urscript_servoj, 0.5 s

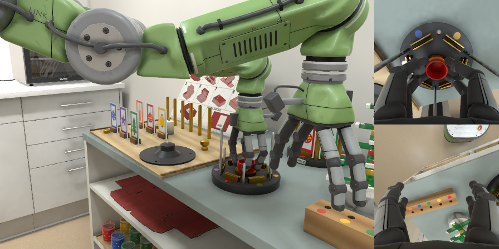R joints 18 -13 70 51 128 137 20, 484 -332 147, 0 0 -100, 0 100 0, 126, tips 18 -74 147, 18 74 147, -18 74 147, -18 -74 147. L joints -24 17 43 25 33 -103 145, 551 -17 46, 0 0 -100, -4 -100 0, 30, tips 19 23 146, 18 -23 146, -18 -22 146, -18 23 146. Torso joints 823. Base. Camera 145 -712 353, 32 91 -25, 94 -33 1
servoj([0.3198, -0.2320, 1.2217, 0.8850, 2.2366, 2.3925, 0.3464]) # right
rq_move(0) # right
set_thumb([0.018, -0.074, 0.147]) # right
set_index([0.018, 0.074, 0.147]) # right
set_middle([-0.018, 0.074, 0.147]) # right
set_ring([-0.018, -0.074, 0.147]) # right
servoj([-0.4272, 0.2999, 0.7545, 0.4438, 0.5673, -1.8059, 2.5243]) # left
rq_move(194) # left
set_thumb([0.019, 0.023, 0.146]) # left
set_index([0.018, -0.023, 0.146]) # left
set_middle([-0.018, -0.022, 0.146]) # left
set_ring([-0.018, 0.023, 0.146]) # left
set_torso([0.823])
set_base([0.000, 0.000, 0.0000])

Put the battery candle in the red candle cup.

servoj([0.3200, -0.2336, 1.2230, 0.8859, 2.2362, 2.3932, 0.3457]) # right
servoj([-0.4272, 0.2954, 0.7557, 0.4460, 0.5666, -1.8041, 2.5234]) # left
rq_move(179) # left
set_thumb([0.019, 0.027, 0.146]) # left
set_index([0.018, -0.027, 0.146]) # left
set_middle([-0.018, -0.027, 0.146]) # left
set_ring([-0.018, 0.026, 0.146]) # left
